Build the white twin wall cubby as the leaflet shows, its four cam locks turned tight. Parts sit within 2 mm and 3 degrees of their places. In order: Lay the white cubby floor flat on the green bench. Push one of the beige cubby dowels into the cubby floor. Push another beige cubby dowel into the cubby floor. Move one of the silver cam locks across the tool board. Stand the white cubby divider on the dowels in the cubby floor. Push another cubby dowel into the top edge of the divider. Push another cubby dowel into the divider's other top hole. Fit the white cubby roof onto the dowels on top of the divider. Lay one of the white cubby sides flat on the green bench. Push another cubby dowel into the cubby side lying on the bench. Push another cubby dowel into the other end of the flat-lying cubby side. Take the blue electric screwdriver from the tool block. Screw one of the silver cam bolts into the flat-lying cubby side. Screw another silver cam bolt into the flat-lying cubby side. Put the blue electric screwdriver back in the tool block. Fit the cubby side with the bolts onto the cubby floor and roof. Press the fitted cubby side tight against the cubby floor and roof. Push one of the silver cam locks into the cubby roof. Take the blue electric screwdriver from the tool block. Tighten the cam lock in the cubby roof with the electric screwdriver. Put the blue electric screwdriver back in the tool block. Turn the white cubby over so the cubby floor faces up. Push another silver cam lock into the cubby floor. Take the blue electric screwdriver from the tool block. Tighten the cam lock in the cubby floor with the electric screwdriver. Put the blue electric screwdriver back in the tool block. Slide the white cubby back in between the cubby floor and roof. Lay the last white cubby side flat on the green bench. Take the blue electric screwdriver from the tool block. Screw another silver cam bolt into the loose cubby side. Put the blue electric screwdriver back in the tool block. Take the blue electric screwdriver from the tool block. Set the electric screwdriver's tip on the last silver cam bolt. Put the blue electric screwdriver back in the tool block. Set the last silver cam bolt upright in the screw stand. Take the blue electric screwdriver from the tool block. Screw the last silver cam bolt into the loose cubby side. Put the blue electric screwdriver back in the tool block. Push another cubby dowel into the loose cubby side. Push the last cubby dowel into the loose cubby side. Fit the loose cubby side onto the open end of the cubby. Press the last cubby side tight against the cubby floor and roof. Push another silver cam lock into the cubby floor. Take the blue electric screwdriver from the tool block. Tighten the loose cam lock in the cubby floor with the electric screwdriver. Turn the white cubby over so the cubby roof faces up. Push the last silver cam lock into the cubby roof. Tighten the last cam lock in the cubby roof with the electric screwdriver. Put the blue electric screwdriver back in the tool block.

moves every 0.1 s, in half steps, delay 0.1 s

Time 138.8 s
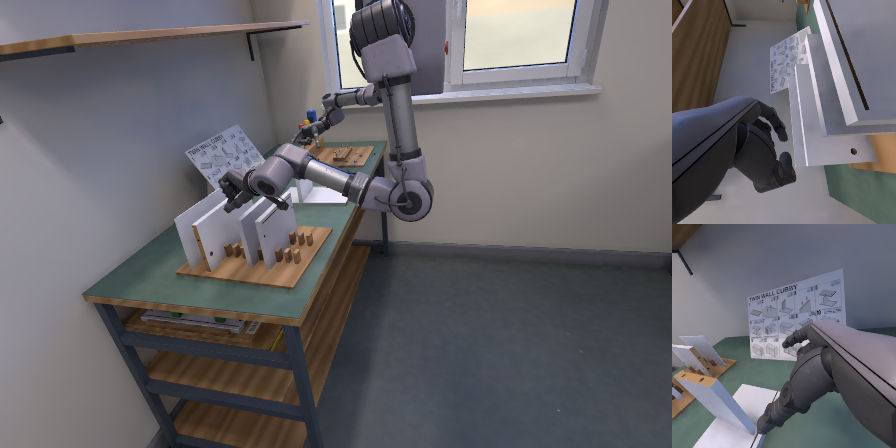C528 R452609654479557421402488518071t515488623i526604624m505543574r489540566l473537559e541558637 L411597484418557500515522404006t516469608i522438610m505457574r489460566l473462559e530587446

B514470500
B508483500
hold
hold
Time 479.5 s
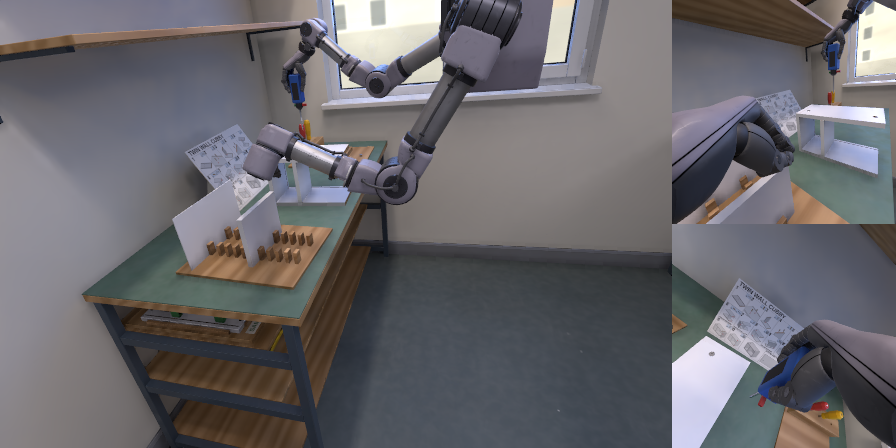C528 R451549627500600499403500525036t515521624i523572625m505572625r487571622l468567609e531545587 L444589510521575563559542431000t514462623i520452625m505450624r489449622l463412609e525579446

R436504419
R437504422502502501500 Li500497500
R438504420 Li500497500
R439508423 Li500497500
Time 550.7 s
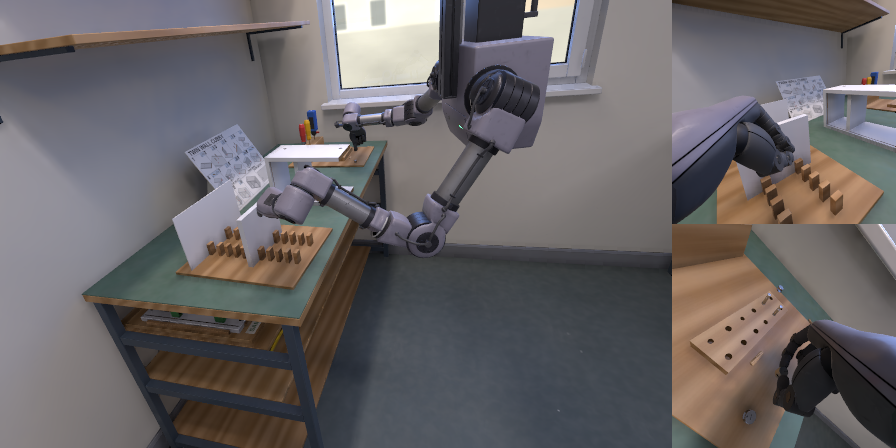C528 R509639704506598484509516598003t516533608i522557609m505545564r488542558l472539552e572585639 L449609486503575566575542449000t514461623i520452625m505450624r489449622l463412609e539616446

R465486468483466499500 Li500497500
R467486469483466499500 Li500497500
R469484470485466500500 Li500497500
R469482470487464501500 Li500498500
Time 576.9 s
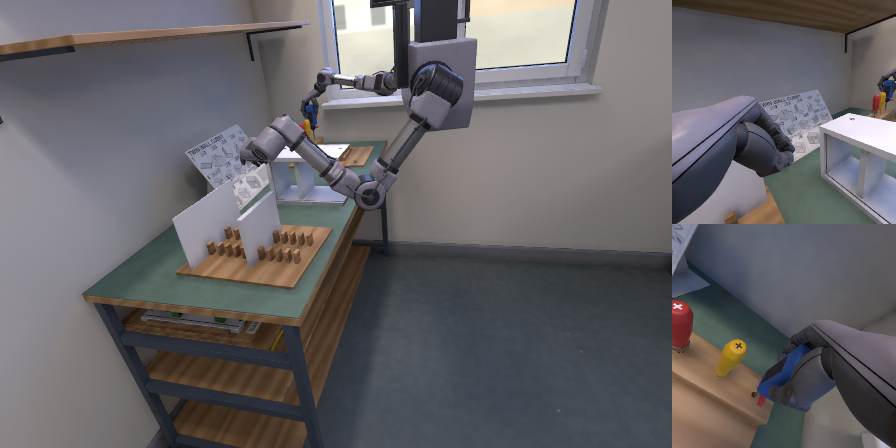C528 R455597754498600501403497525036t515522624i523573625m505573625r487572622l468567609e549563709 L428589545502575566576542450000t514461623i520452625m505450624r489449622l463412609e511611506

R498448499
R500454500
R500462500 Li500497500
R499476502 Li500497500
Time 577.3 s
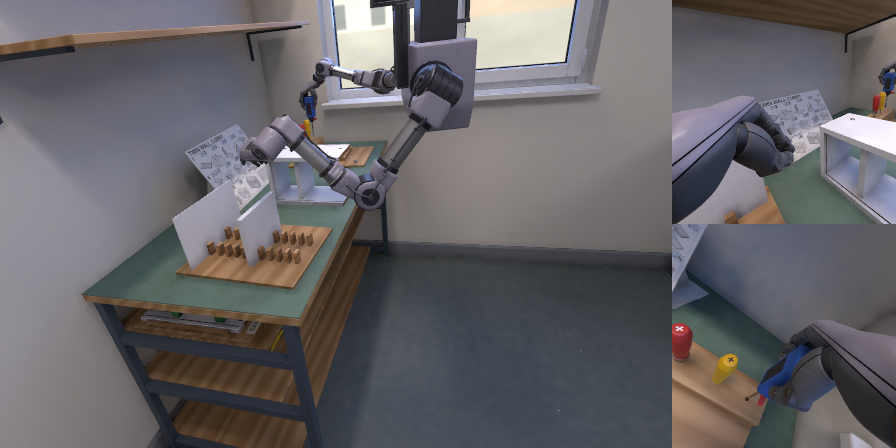C528 R454586754498600501403497525036t515522624i523573625m505573625r487572622l468567609e546562709 L428589545502575566576542450000t514461623i520452625m505450624r489449622l463412609e511611506

R500486500 Li500497500
Li500498500
Li500498500
hold
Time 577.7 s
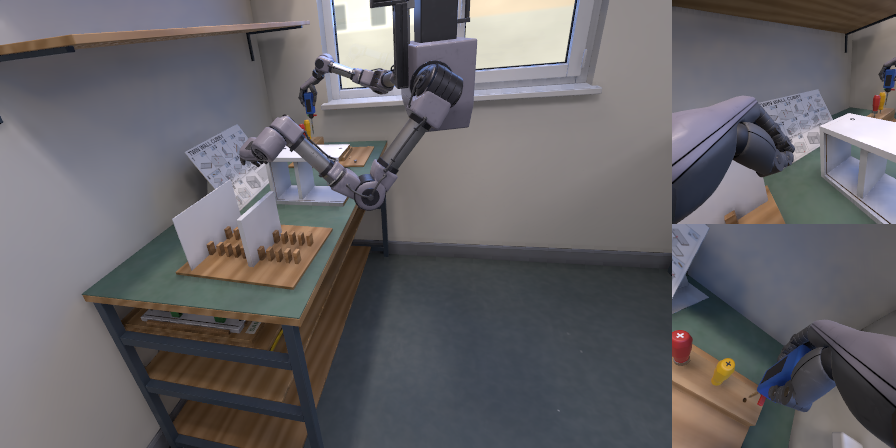C528 R454584754498600501403497525036t515522624i523573625m505573625r487572622l468567609e545562709 L428589545502575566576542450000t514461623i520452625m505450624r489449622l463412609e511611506

Li500497500
Li500497500
R499498502 Li500497500
Li500498500
Li500498500
hold
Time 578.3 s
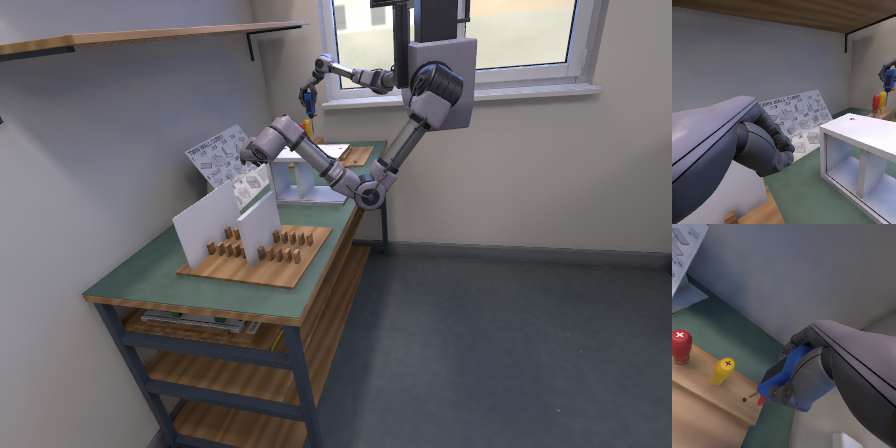C528 R454584754498600501403498525036t515522624i523573625m505573625r487572622l468567609e545562708 L428589545502575566576542450000t514461623i520452625m505450624r489449622l463412609e511611506

Li500497500
R500482500 Li500497500
R500446500 Li500497500
R499416502 Li500497500
R499404502 Li500498500
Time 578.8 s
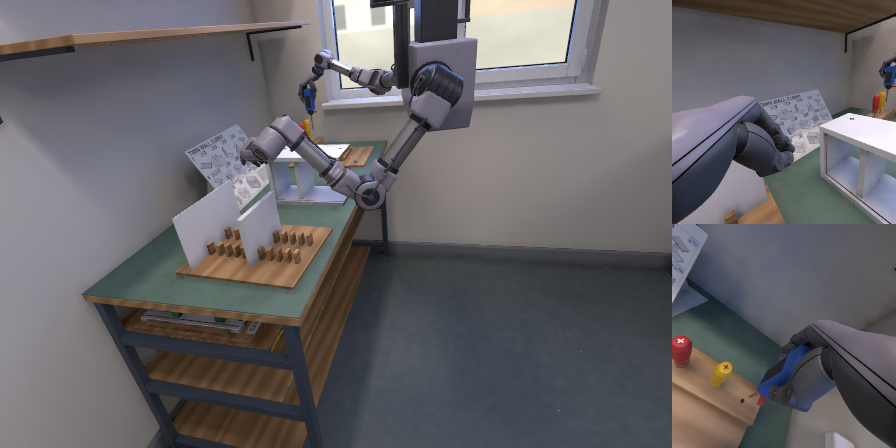C528 R455575754497600501403497525036t515522624i523573625m505573625r487572622l468567609e540562707 L429589545502575566576542450000t514461623i521452625m505450624r489449622l463412609e511611506

R498404499 Li500498500
R498406499
R500406500
R500402500
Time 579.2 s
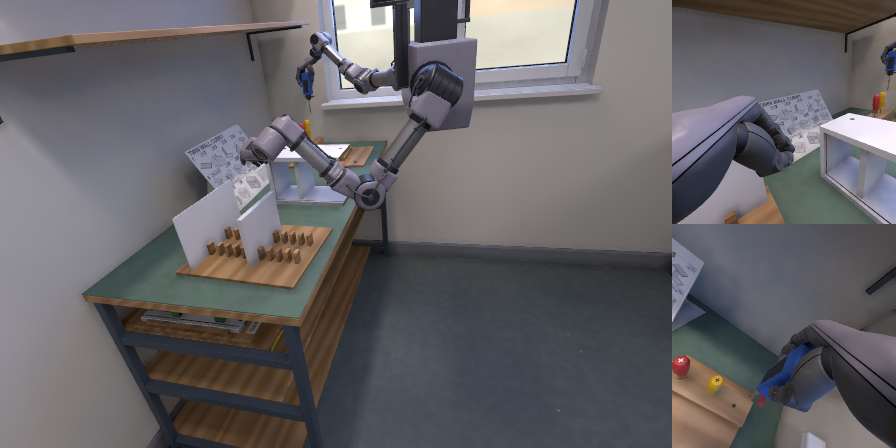C528 R454555754497600501403497525036t515522624i523573625m505573625r487572622l468567609e522555701 L428589545502575566576542450000t514461623i520452625m505450624r489449622l463412609e511611506

R498418499 Li500497500
R499454497 Li500497500
Li500497500
Li500498500
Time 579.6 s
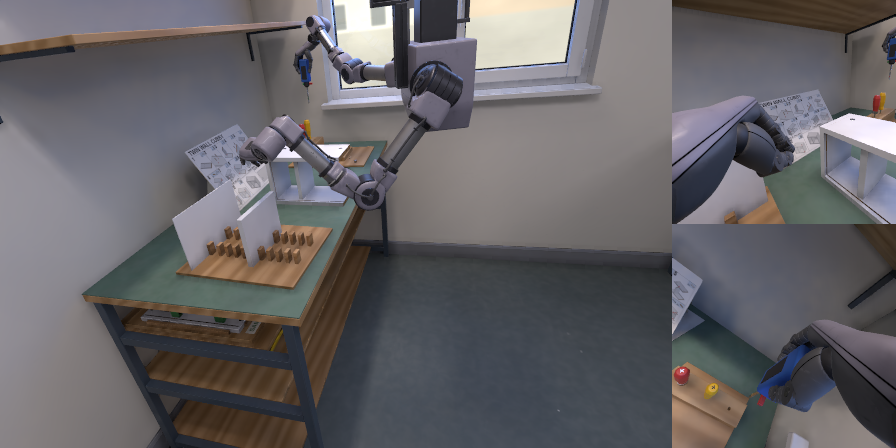C528 R454544754498600501403497525036t515522624i523573625m505573625r487572622l468567609e514545697 L428589545502575566576542450000t514461623i520452625m505450624r489449622l463412609e511611506

R500498500 Li500498500
B498501501
Li500497500 B490504507
Li500497500 B478510515
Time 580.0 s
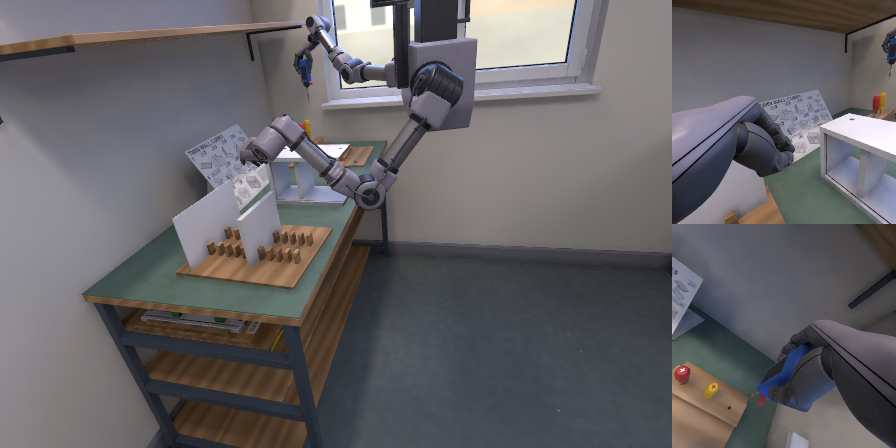C528 R454544753497600501403497524036t515522624i523573625m505573625r487572622l468567609e514545695 L429589544502575566576542451000t514461623i520452625m505450624r489449622l463412609e513611505

Li500497500 B466515524
Li500498500 B456519531
Li500498500 B448522536
B443523539
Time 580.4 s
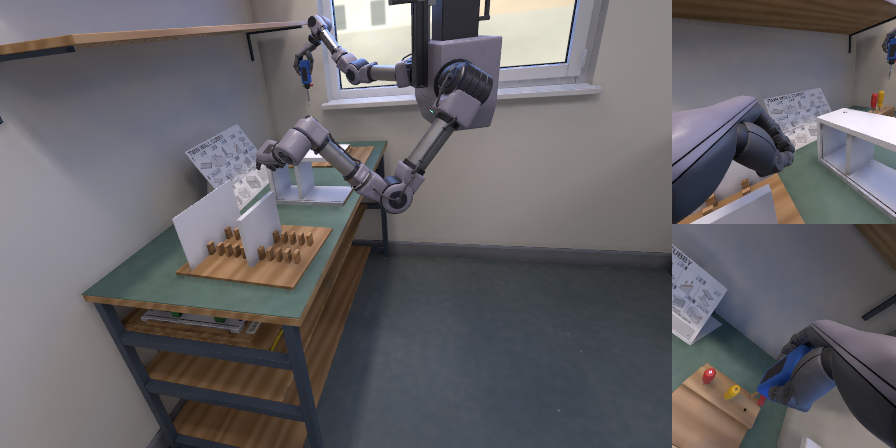C528 R457544734498600501401497516036t515522624i523573625m505573625r487572622l468567609e521545682 L450589524496575566580542458000t514461623i520452625m505450624r489449622l463412609e537610492

B443523539
Li500497500 B446522537
Li500497500 B453520532
Li500497500 B463516526
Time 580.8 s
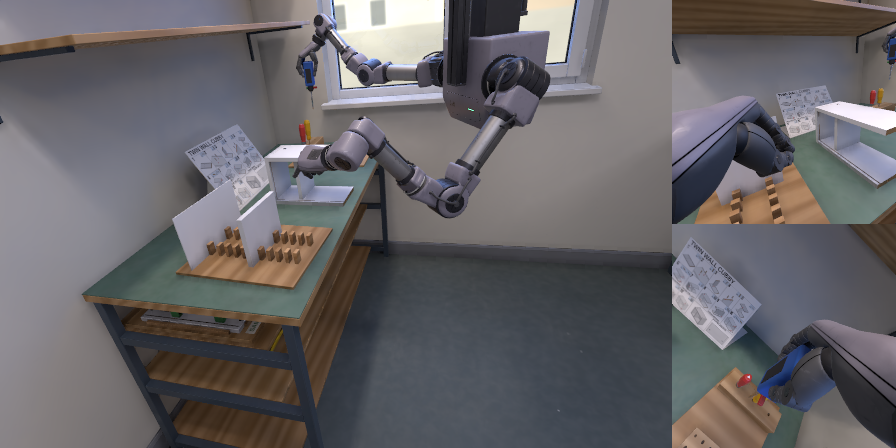C528 R464545711498600501400498505036t515522624i523573625m505573625r487572622l468567609e533545667 L481589502489575565585541467000t514461623i520452625m505450624r489449622l463412609e569611480

Li500497500 B473511519
Li500498500 B487505509
hold
hold
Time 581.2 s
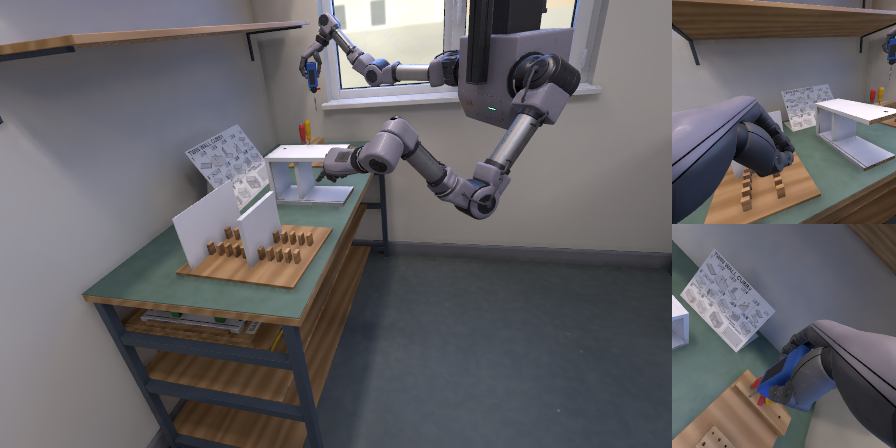C528 R466544705498600501400498502036t515522624i523573625m505573625r487572622l468567609e537545663 L491589496486575565586542470000t514461623i520452625m505450624r489449622l463412609e580611477

Li500497500
Li500497500
Li500497500
Li500498500
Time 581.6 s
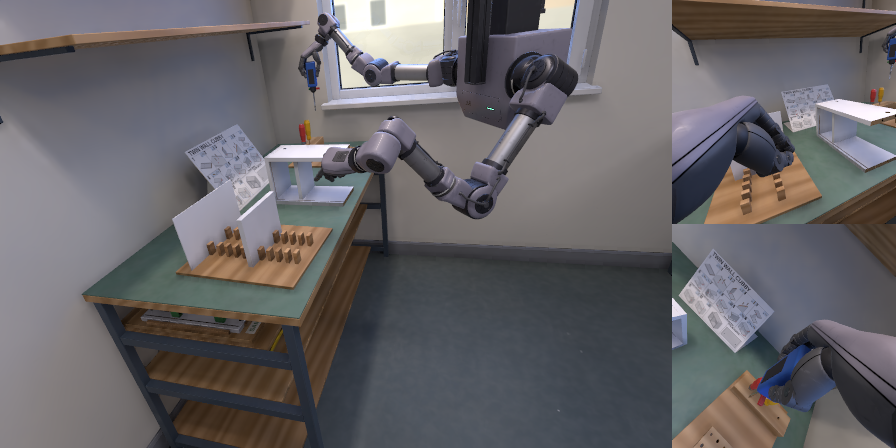C528 R466544705498600501400498502036t515522624i523573625m505573625r487572622l468567609e537545663 L490589496487575565586542470000t514461623i520452625m505450624r489449622l463412609e579611477

Li500498500
hold
hold
R496498494 Li500497500
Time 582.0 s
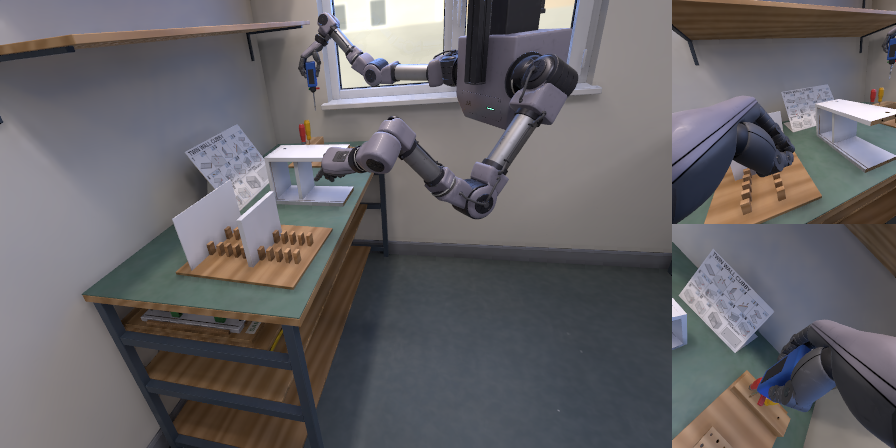C528 R466544705498600501400497502036t515522624i523573625m505573625r487572622l468567609e537545663 L490589496487575565586542470000t514461623i520452625m505450624r489449622l463412609e579611477

R484500459500504500500 Li500497500
R470504421500506500500 Li500497500
R463508400500508500500 Li500497500
R460508397498508499500 Li500498500
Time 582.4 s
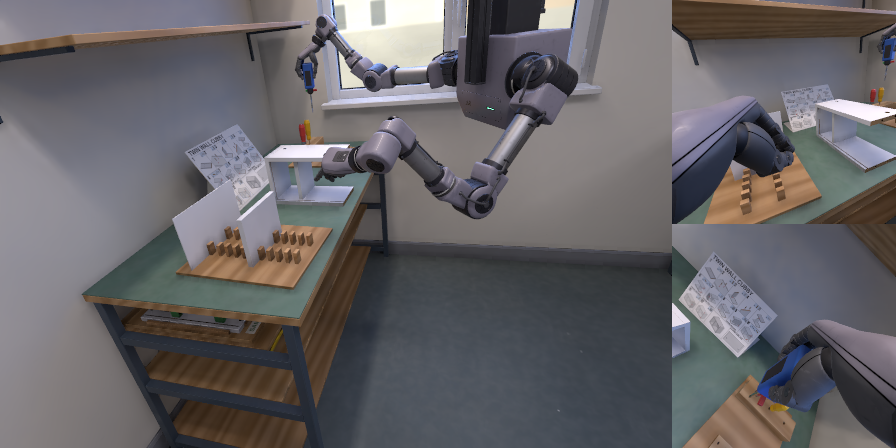C528 R461545691497600501400497506036t515522624i523573625m505573625r487572622l468567609e534553659 L490589496487575565586542470000t514461623i521452625m505450624r489449622l463412609e579611477

R461506400498508499500 Li500498500
R462504402500508500500
R464506403500508500500
R463506400498508499500
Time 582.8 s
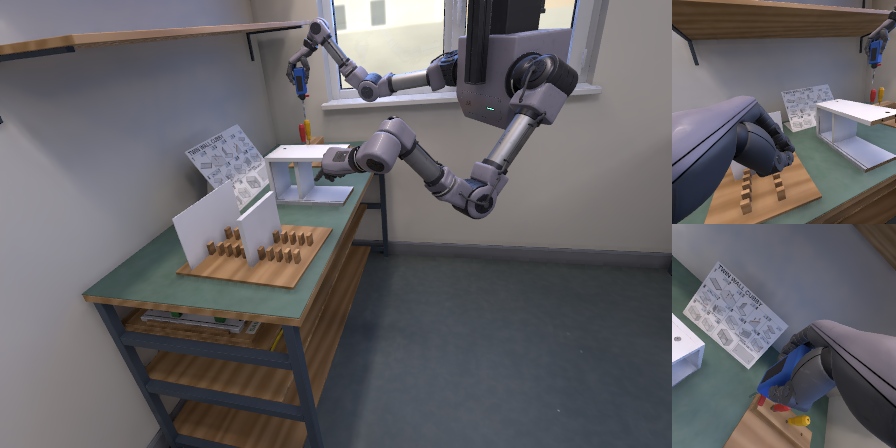C528 R453547670498600501401498512036t515522624i523573625m505573625r487572622l468567609e527559647 L490589496487575565586542470000t514461623i520452625m505450624r489449622l463412609e579611477

R461506400499508497500 Li500497500
R461504400501508498500 Li500497500
R461504400500508500500 Li500497500
R463506400500508500500 Li500498500
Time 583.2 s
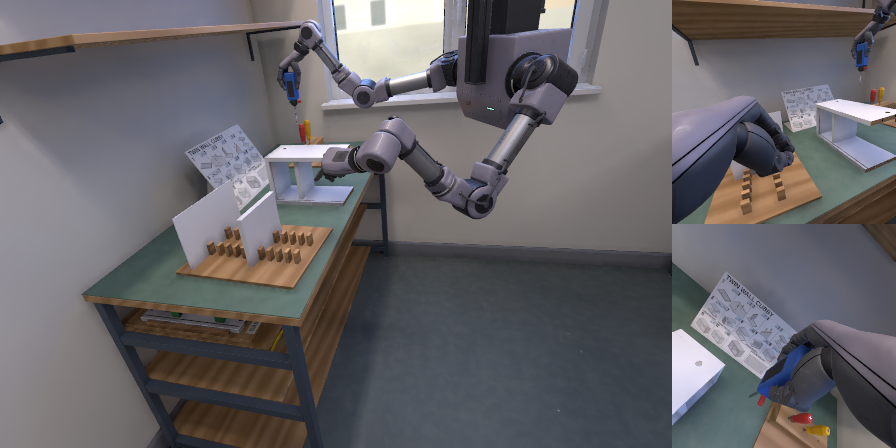C528 R445549648498600500402498518036t515522624i523573625m505573625r487572622l468567609e520561629 L490589496487575565586542470000t514461623i521452625m505450624r489449622l463412609e579611477

R463506400500508500500 Li500498500
R462506402500508500500
R464508405500508500500 Li500497500
R467510413500506500500 Li500497500
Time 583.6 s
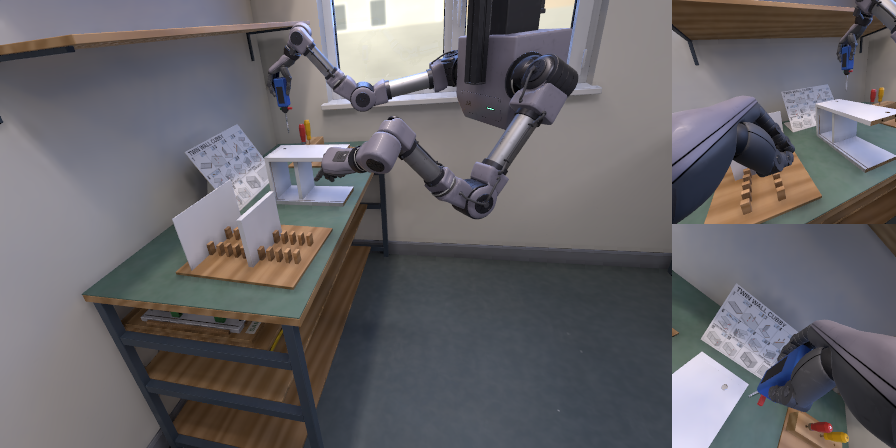C528 R437551627499600500403499524036t515522624i523573625m505573625r487572622l468567609e517559611 L490589496487575565586542470000t514461623i520452625m505450624r489449622l463412609e579611477

R477518441500504500500 Li500497500
R487526469 Li500498500
R495522491 Li500498500
R497514497
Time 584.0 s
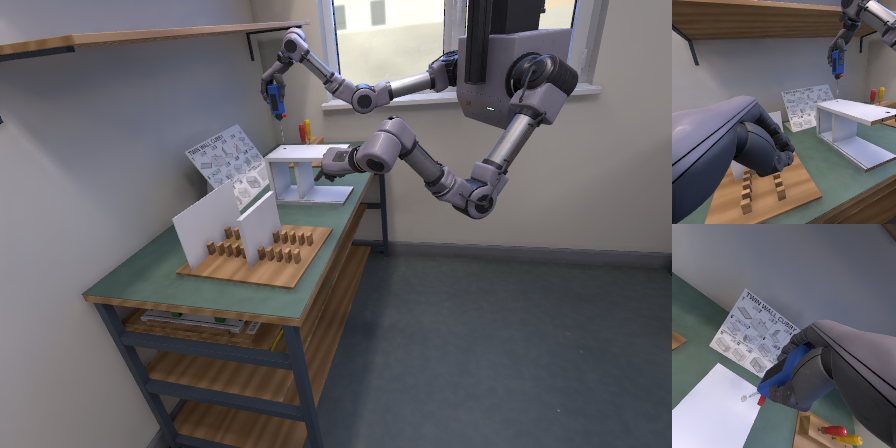C528 R434555618499600500404499526036t515522624i523573625m505573625r487572622l468567609e518561605 L490589496487575565586542470000t514461623i520452625m505450624r489449622l463412609e579611477

Li500497500
Li500497500
R500498500 Li500497500
Li500498500
Li500498500
hold
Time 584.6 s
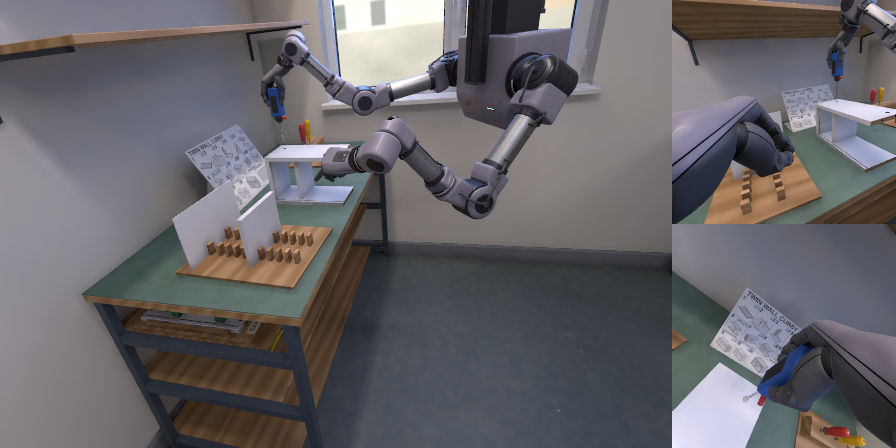C528 R434556618499600500403499526036t515522624i523573625m505573625r487572622l468567609e518562604 L490589496487575565586542470000t514461623i521452625m505450624r489449622l463412609e579611477

Li500497500
Li500497500
Li500497500
Li500497500
R500498500 Li500498500
R500504500 Li500498500
R500512500
R502516501
R502514501
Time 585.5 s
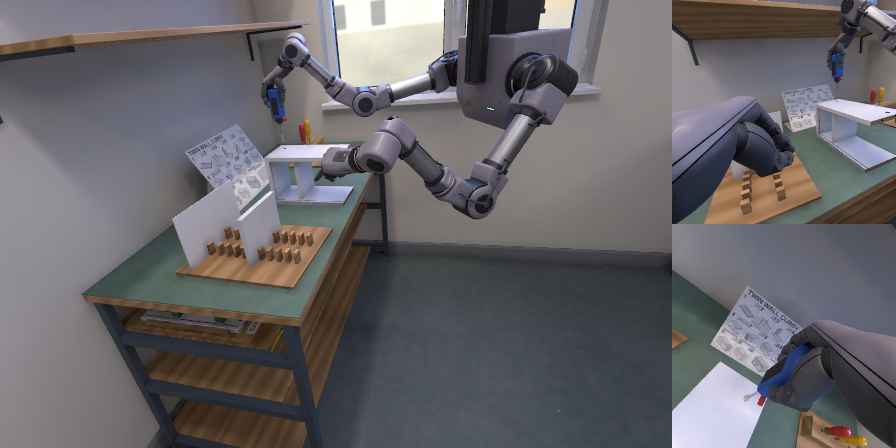C528 R434559618499600500403499526036t515522624i523573625m505573625r487572622l468567609e518564605 L490589496487575565586542470000t514461623i520452625m505450624r489449622l463412609e579611477

R500510500 Li500497500
R500508500 Li500497500
R500506500 Li500497500
R500504500 Li500498500
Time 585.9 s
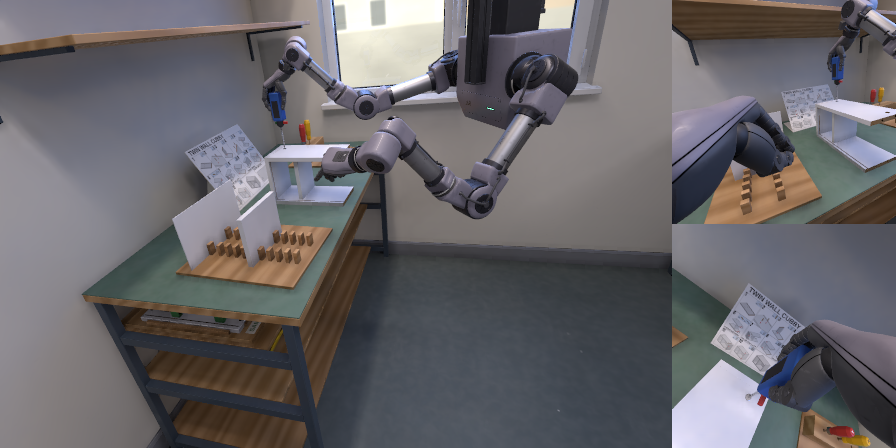C528 R434561618499600500403499526036t515522624i523573625m505573625r487572622l468567609e519566605 L490589496487575565586542470000t514461623i520452625m505450624r489449622l463412609e579611477

R500504500 Li500498500
R500506500i499480495m500486495r500492498
R502506501 Li500497500
R502508501 Li500497500
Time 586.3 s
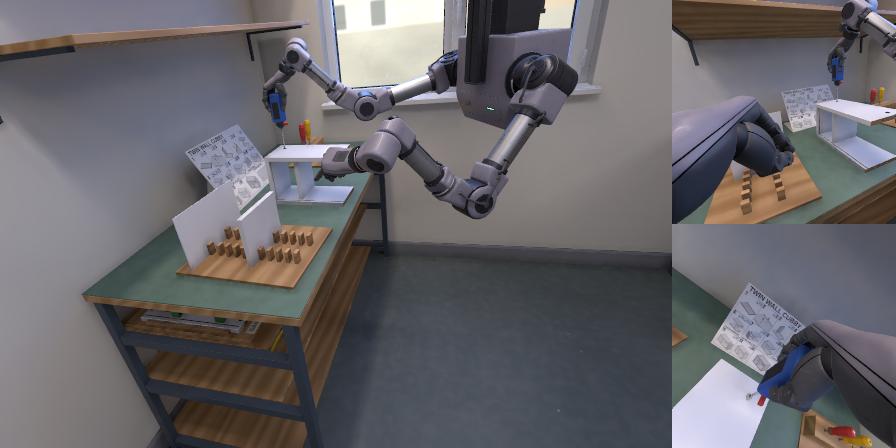C528 R434562618498600500403498526036t515522624i523573625m505572625r487572622l468567609e519567605 L490589496487575565586542470000t514461623i520452625m505450624r489449622l463412609e579611477

R504512502 Li500497500
R504514502 Li500498500
Li500498500
hold
